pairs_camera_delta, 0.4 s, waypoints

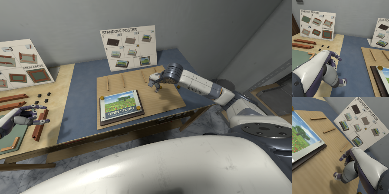R 52 -60 630, 0 56 83, -51 -71 48, 28, tips 15 17 124, 15 77 126, 6 44 74, -10 41 66, -22 40 59. L -485 84 466, 48 8 87, 66 63 -42, 38, tips 11 -9 124, 21 -88 125, 5 -36 72, -9 -34 63, -20 -35 59. Base. Head -15 56. Camera 584, 0 -56 -83

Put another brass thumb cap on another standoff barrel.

R: position x=+46 y=-29 z=+64 rotation rx=+0.3 ry=+4.1 rz=+6.3 grip=-1 thumb thumb_x=+0 thumb_y=+0 thumb_z=+0 index index_x=+0 index_y=+0 index_z=+0 middle middle_x=+0 middle_y=+0 middle_z=+0 ring ring_x=+0 ring_y=+0 ring_z=+0 little little_x=+0 little_y=+0 little_z=-1 | L: position x=+0 y=+0 z=+0 grip=-1 thumb thumb_x=+0 thumb_y=+0 thumb_z=+0 index index_x=+0 index_y=+1 index_z=+0 middle middle_x=+0 middle_y=+0 middle_z=+0 ring ring_x=+0 ring_y=+1 ring_z=+1 little little_x=+1 little_y=+0 little_z=+0 | base forward=+0 left=+0 turn_left=+0.0
